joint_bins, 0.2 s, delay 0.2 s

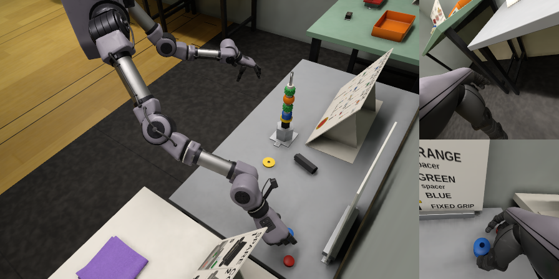R joints 15 47 45 29 -35 68, 447 -776 765, 41 13 -90, 19 -98 -5, 34, tips 15 12 124, 23 79 126, 5 43 74, -11 40 66, -27 38 59. L joints 24 -10 52 -16 -40 10, 612 171 668, 0 0 -100, -100 0 0, 96, tips 15 12 123, 26 -105 124, 5 -106 125, -16 -106 122, -40 -102 103. Torso joints 429. Base. Camera 194 -1187 1705, 8 68 -73, 97 -21 -8

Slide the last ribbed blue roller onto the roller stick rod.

137 124 114 128 135 120 64 128 130 128 128 125 128 128 128 128 128 128 128 128 128 128 128 128 128 128 128 128 255 128 128 128 128 128 128 128 128 128 128 128 128 128 128 128 128 128 128 128
